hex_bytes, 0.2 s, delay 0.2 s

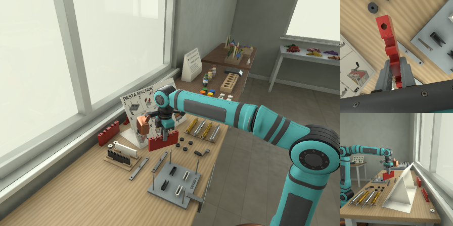R 5 607 755, 0 100 0, 48 0 -88, 16. Base. Camera 740, 3 53 85, 100 -6 0

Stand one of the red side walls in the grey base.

8FA964711810814AC5FFF800800800
